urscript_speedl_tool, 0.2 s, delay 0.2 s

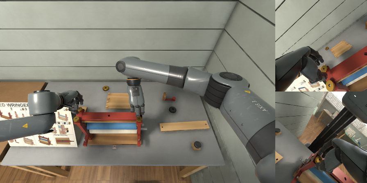R 6 560 350, 0 100 -1, 12 -1 -99, 26, tips 17 25 124, 25 68 125, 6 69 125, -13 40 67. L -289 539 348, 0 100 0, 3 0 -100, 35, tips 17 -21 124, 26 -73 125, 6 -73 124, -13 -40 67. Base. Head 0 50. Camera 850, 0 77 64, 100 0 0

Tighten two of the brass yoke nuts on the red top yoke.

speedl(in_tool([0.003, 0.003, 0.002, 0.00, 0.01, 0.74]), a=5) # right
rq_move(252) # right
set_thumb([0.008, 0.076, -0.026]) # right
set_index([-0.005, -0.044, -0.009]) # right
set_middle([0.000, -0.039, -0.014]) # right
set_ring([0.000, 0.000, -0.006]) # right
speedl(in_tool([-0.001, -0.002, 0.044, 0.00, 0.00, 0.00]), a=5) # left
rq_move(164) # left
set_thumb([0.000, -0.011, 0.004]) # left
set_index([0.000, 0.007, 0.000]) # left
set_middle([0.000, 0.007, 0.000]) # left
set_ring([0.000, 0.000, 0.000]) # left
set_base([0.000, 0.000, 0.00])
set_head([0.00, 0.00])
